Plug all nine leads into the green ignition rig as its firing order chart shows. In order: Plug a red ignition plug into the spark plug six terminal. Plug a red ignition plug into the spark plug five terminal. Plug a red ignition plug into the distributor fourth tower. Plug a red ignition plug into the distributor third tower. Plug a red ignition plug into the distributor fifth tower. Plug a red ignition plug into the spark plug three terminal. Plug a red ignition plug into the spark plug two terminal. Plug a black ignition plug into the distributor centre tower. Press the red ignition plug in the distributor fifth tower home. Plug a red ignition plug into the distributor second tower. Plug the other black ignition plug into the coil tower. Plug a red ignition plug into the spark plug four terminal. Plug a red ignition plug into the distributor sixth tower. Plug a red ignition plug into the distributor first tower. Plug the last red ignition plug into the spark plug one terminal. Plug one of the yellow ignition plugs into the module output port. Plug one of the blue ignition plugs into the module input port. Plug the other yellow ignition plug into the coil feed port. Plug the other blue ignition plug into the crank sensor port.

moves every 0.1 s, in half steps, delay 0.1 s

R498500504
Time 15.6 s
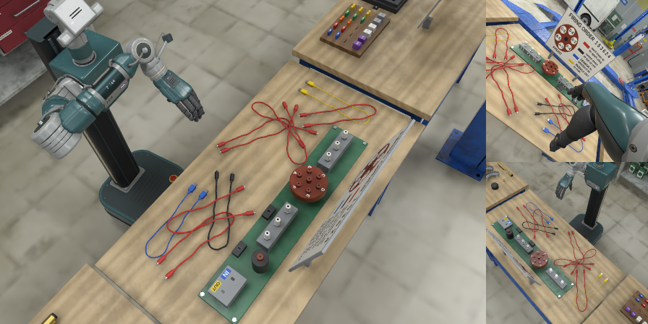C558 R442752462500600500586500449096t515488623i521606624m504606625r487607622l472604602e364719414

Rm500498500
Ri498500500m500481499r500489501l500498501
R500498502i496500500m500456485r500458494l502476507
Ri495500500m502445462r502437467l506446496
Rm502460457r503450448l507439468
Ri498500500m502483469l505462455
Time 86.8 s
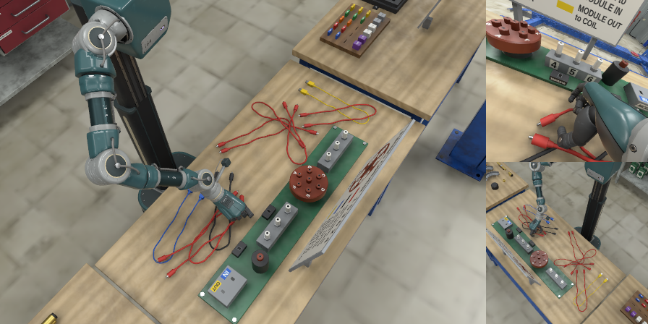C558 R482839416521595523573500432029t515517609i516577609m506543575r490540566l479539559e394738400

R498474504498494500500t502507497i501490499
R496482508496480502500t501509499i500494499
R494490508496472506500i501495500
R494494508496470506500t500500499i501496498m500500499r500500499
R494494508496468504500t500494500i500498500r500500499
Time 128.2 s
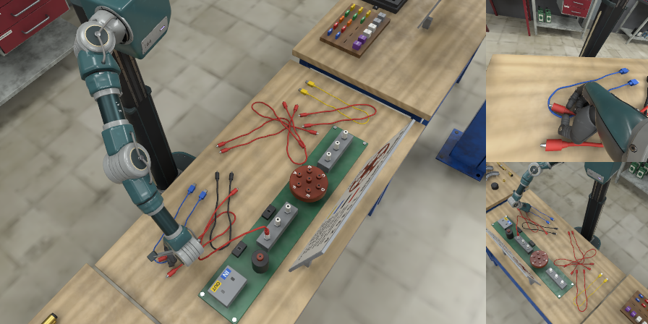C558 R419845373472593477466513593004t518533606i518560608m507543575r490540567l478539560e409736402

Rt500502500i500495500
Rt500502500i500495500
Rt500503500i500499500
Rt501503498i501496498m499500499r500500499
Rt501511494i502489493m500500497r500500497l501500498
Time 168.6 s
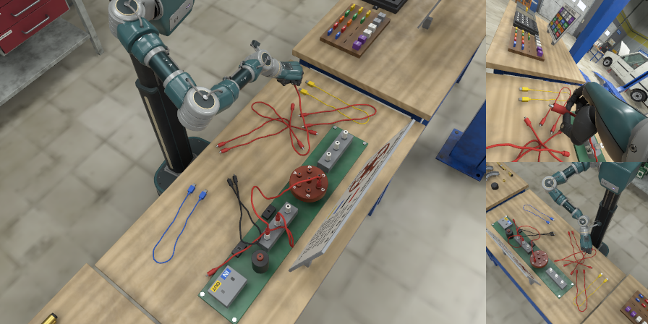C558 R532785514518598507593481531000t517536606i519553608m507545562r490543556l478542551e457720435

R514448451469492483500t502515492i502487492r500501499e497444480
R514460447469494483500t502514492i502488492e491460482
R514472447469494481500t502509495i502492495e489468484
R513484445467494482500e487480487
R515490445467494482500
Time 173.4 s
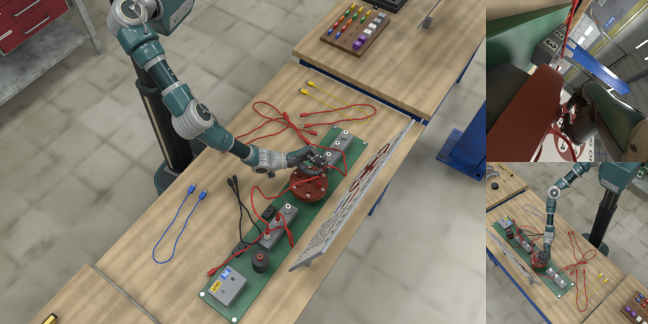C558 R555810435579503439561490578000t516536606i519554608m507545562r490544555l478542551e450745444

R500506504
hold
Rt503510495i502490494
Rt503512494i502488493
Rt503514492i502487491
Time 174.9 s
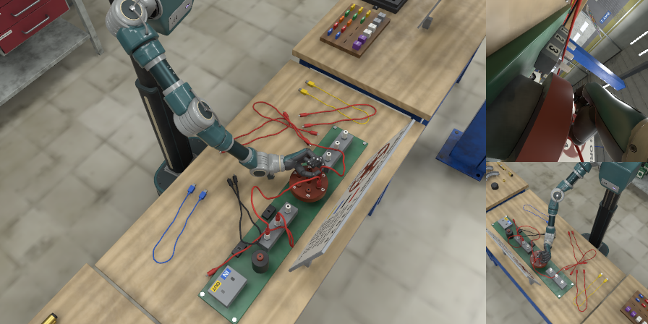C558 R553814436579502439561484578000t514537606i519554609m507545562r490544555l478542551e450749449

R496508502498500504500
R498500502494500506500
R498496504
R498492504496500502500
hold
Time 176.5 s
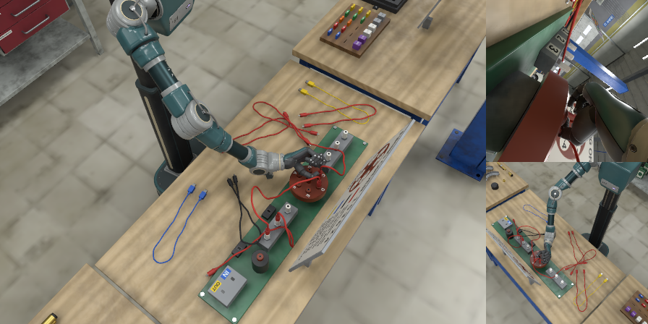C558 R552812436579502439561489578013t517527607i517567608m506544573r490542563l478540557e448746444

R475476515i500499500m500500501r500500502e483478469
R473458517498500496500l501500501e480472463
R471444521498500492500r500499501e476470461
R458436534504500502500r500499501l500500501
R442436547511498516500
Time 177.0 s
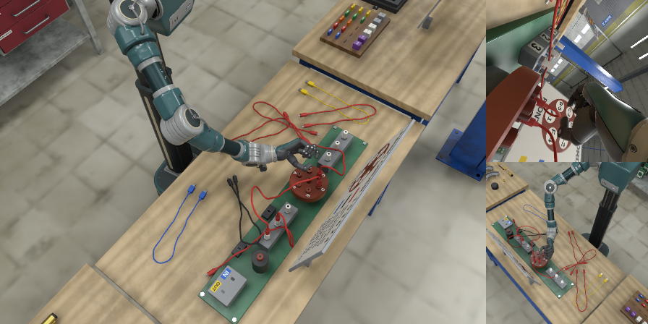C558 R544800441579502438561487578013t517527606i517566608m506544574r490541565l479539559e440737432

R438440551515498523500r500499501
R442450549517496527500
R452462544519496531500e462442464
R460470538520496533500e475442471
R464478536520496533500e483444477
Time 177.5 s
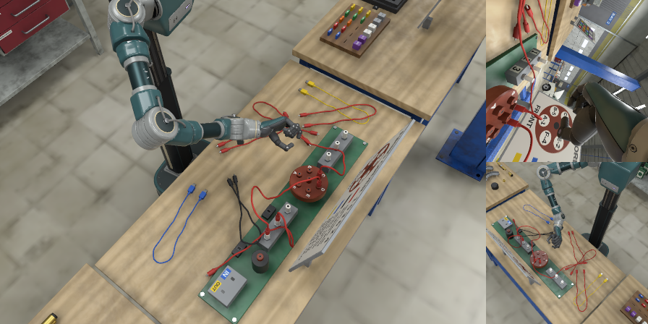C558 R529789453576532443562491578013t517527606i517566608m506544574r490540566l478539559e427722420

R462482534520496533500
R463486530518498535500
R469490525518498533500
R477494523515498529500
R483496517513500525500
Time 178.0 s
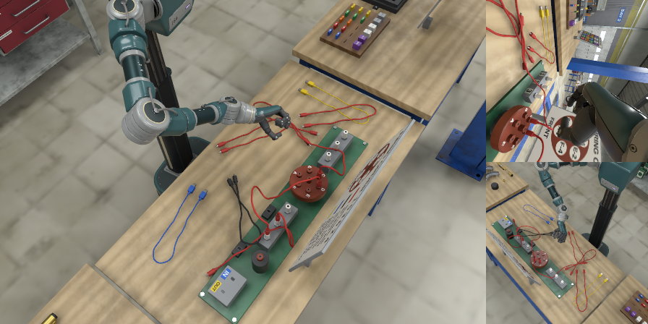C558 R520787460563562453561497579013t517527606i517566608m506544574r490540566l478539559e426708417

R490498510509500520500
R496498506505500514500
R498500504502500508500
hold
hold
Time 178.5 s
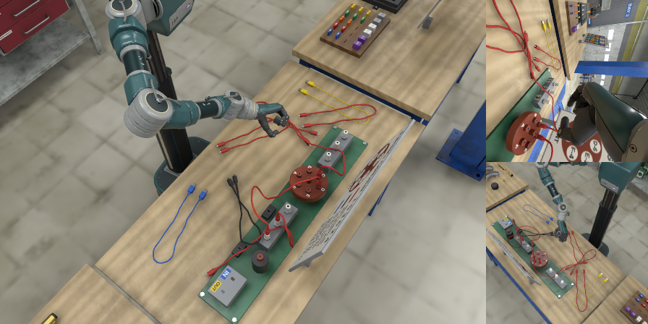C558 R519788461556571456561500579013t517527606i517566608m506544574r490540566l478539559e429703417

hold
B502503500
B506512500
B513525500
B520537500
B525546500
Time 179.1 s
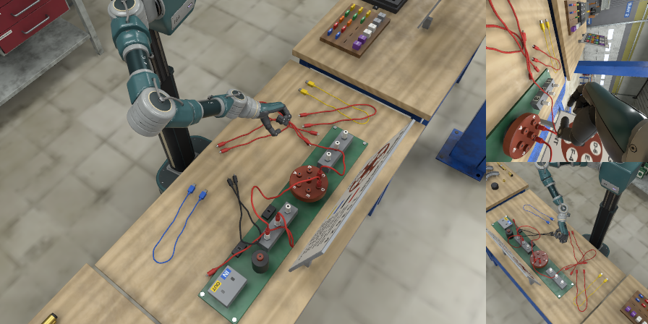C558 R524787465556571457562500579013t517527606i517566608m506544574r490540566l478539559e439703423

B528552500
R498498500 B529553499
B527551499
B523544499
B518535500
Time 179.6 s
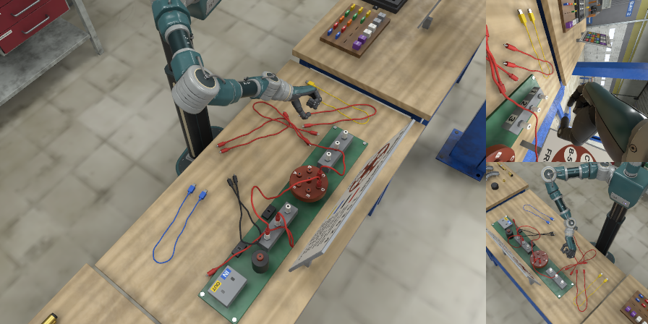C558 R552788482555571456562500579013t517527606i517566608m506544574r490540566l478539559e464702439

B513523500
B506511500
hold
hold
hold
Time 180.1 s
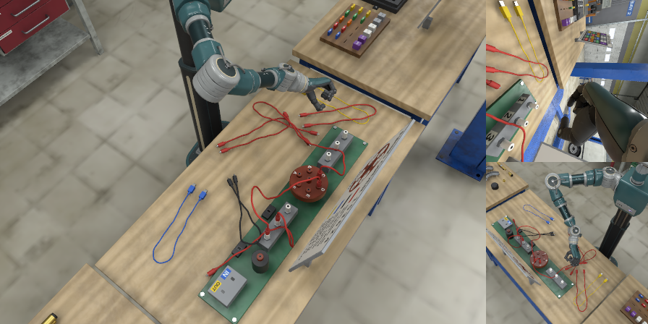C558 R560787487556571456562500579013t517527606i517566608m506544574r490540566l478539559e470702443

hold
R504500508500500500500
R502500506
hold
hold
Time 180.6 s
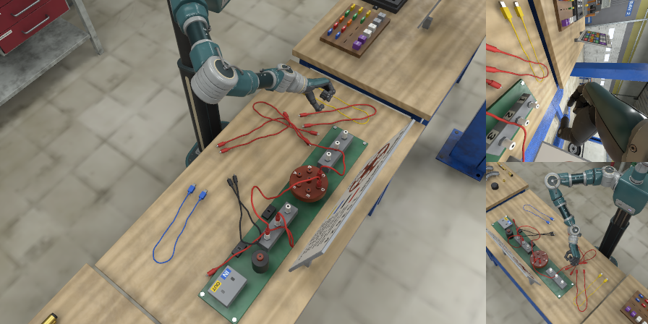C558 R560788487556571456562500579013t517527606i517566608m506544574r490540566l478539559e470703443

hold
R490500500498496496500
R480500497498490490500
R474498495497478488500
R474498493497470488500
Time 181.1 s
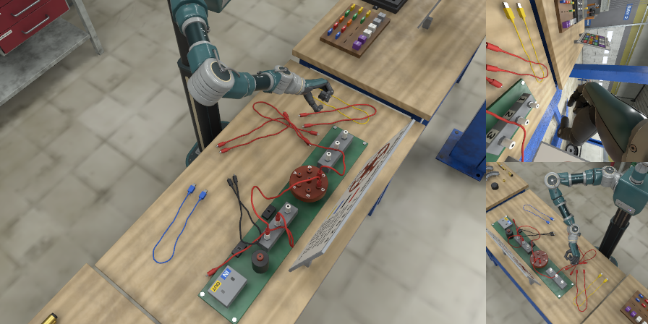C558 R557788486561568459557498582013t517527606i517566608m506544574r490540566l478539559e462706441

R476498495500464492500
R478500497500462494500
R482500497500464498500
R482502497500464500500
R484498499502462502500
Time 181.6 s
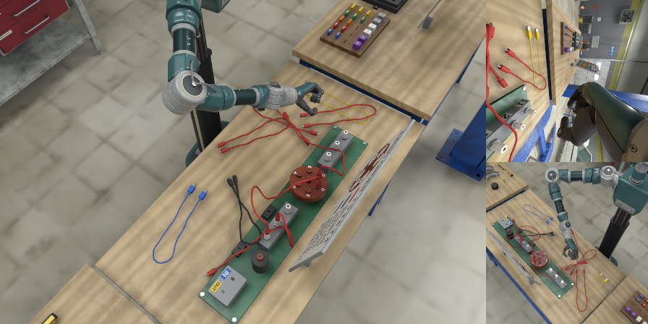C558 R552787485575564481528496596013t517527606i517566608m506544574r490540566l478539559e445715442

R482498499502462504500
R486496501502462504500
R490498502500464506500
R490498502500464506500
R490498502500464508500
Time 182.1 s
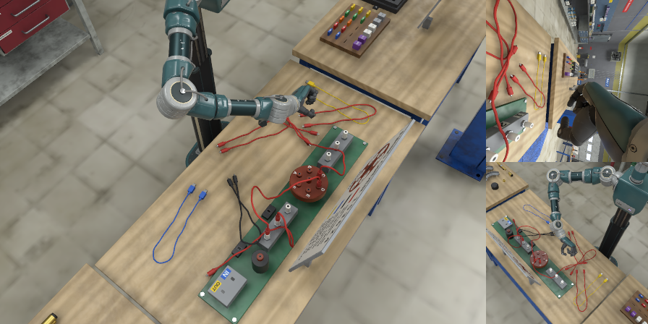C558 R548787485574566508493495600013t517527606i517566608m506544574r490540566l478539559e444719443

R490498502498464508500
R492500502496464508500
R492500502496464510500
R492498504495464512500
R492498504493466512500
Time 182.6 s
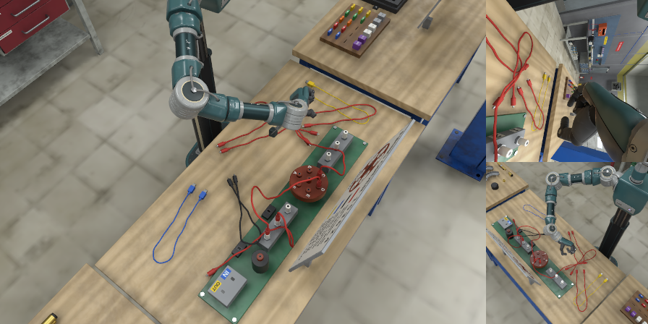C558 R545788486562572531460495592013t517527606i517566608m506544574r490540566l478539559e455719443

R492500504493466512500
R492500504490466510500
R494498504490466510500
R494498504488466511500
R496498504486466511500
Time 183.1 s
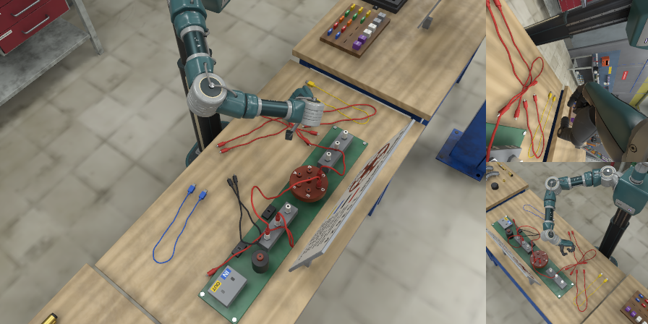C558 R543788487545579541436496577013t517527606i517566608m506544574r490540566l478539559e464718444

R496500506486466511500
R496500506486468509500
R496498506484468507500
R496498508484466507500
R498498508484466505500
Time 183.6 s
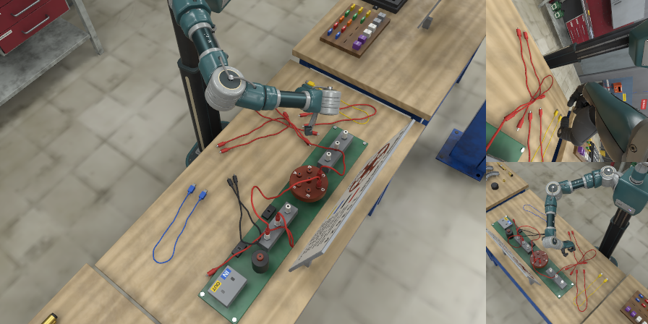C558 R541788487525588541416499554013t517527606i517566608m506544574r490540566l478539559e477716447

R498500506482468505500
R498500506482468503500
R496500508482468503500
R498498508480468501500
R500500508480468499500
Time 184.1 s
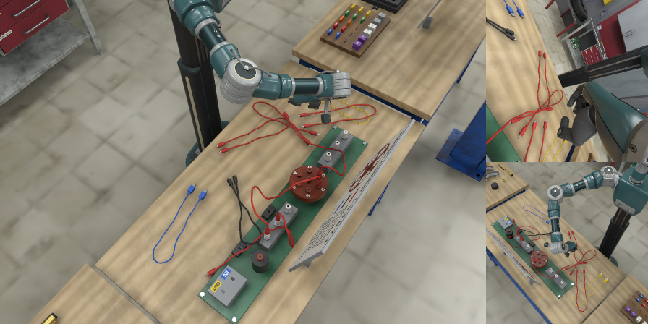C558 R540788488509595531403502522013t517527606i517566608m506544574r490540566l478539559e489712452

R500502510480468499500
R500506510480470497500
R502510510478470495500
R502514510476472493500
R502520510476472491500e529490519
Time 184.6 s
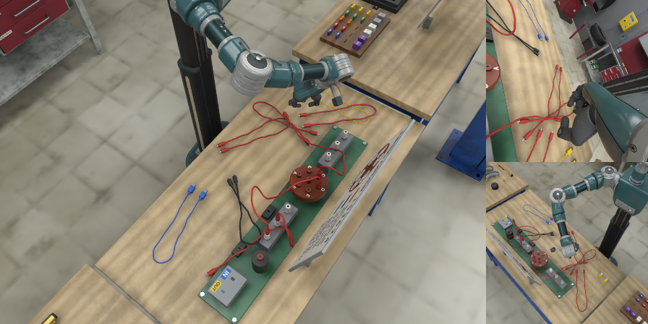C558 R540791489506599514401507492013t517527606i517566608m506544574r490540566l478539559e496709456

R502528510478472491500
R505536512477474489500
R507546512477476487500
R509558514475478483500
R511572514477480481500
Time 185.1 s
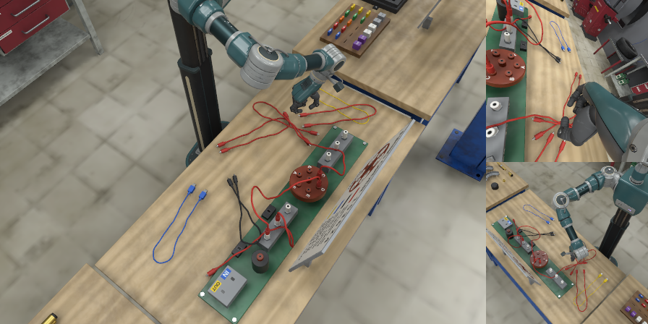C558 R542799490513599497406512469013t517527606i517566608m506544574r490540566l478539559e502710461

R513588513479486483500
R513596513481492483500
R511588512487496487500
R508574510494500490500e502558532
R506558506496502494500e491554522
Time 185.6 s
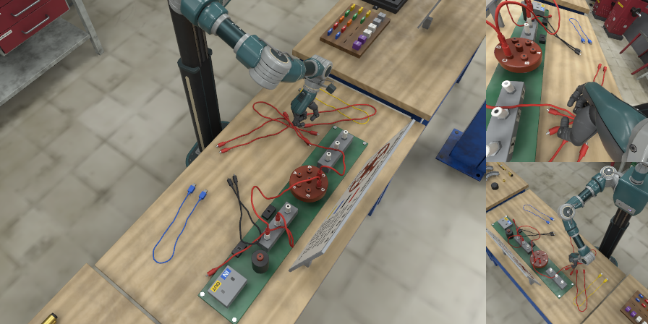C558 R546824493530594482413519455013t517527606i517566608m506544574r490540566l478539559e508726473

R502542504e491540516
R500524504500500498500
R500514504
hold
R498502502
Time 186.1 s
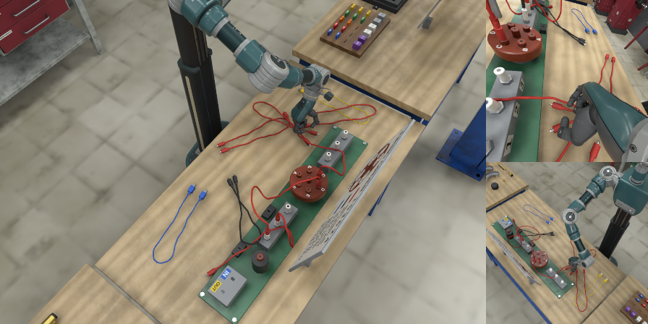C558 R547833494532593481413521456013t517527606i517566608m506544574r490540566l478539559e507733475

hold
hold
hold
R500520496498500508500
R502540492497502514500
R500538498496502510500
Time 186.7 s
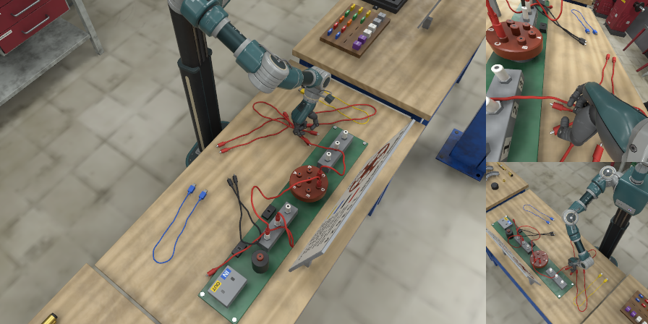C558 R547836492528594480412517456013t517527606i517566608m506544574r490540566l478539559e507734477

R498524502
R496516502
R498512500
R494510498
R486512497500498500500e488512497
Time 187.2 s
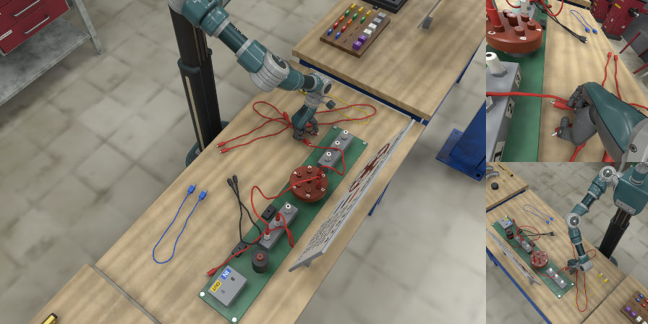C558 R547842492525594478411514457012t517527606i518565607m506544574r490540566l478539559e507739482

R484512495e482516493
R484510495i500501501e482516491
R486508497
R488506499t499501500
hold
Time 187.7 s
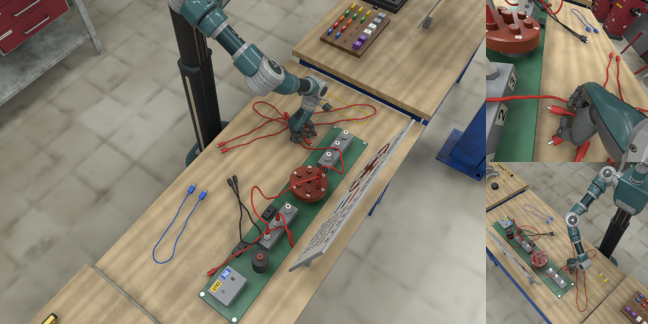C558 R544844490526594479411514456012t519527607i518564607m506544574r490540566l478539559e504741480

R494504500t498501500i499503502
Ri499504502
hold
Rt498501499i499505502
Rt498501499
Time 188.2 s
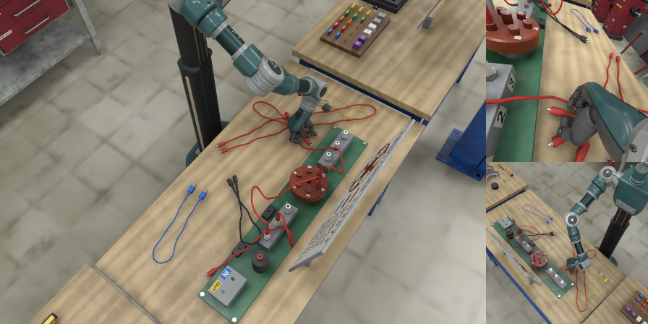C558 R543844490526594479411514456011t518528607i518564607m506544574r490540566l478539559e504741480

Ri499505502
Rt498500500i499505503
Rt498500500
Rt498502500i499501502
R496506502496500508500t499505500i500496500
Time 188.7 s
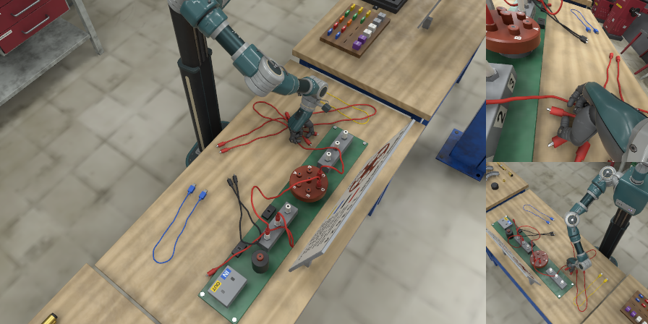C558 R543844490526594479411514456011t517528606i518565608m506544574r490540566l478539559e504741480

R496506502493500516500t500505500i500495500
R498506502495500512500i501495500
Rt499502500i501495500
hold
Rt500502500i500496500
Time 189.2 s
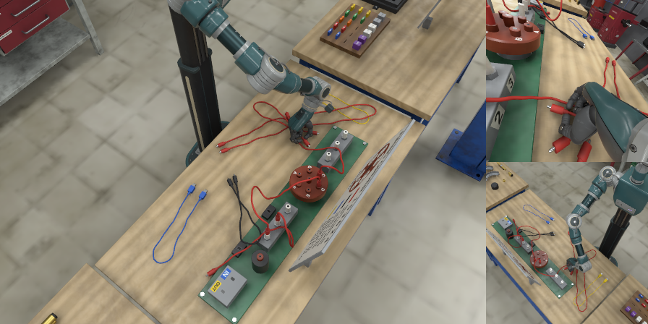C558 R542844490518595476410506456003t518534606i519558607m506544574r490540566l478539559e505743484

Rt500503500i500496500
Rt500503500i500496500
Rt500499500i500496500
Rt501504497i501495497m500500499r500500499l501500499
Rt501512493i502489493m500500497r500500497l501500497
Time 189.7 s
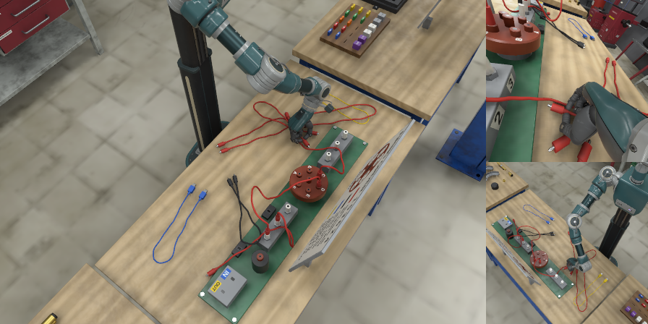C558 R542844489518595475410506456000t517535607i519556608m506544574r490540566l478539559e506743484

Rt502519489i503484489
Rt502517490m500500497r500500497l501500497
Rm500500497r500500497l500500498
Rm500500497r500500497l500500498
Rm500500497r500500497l500500498
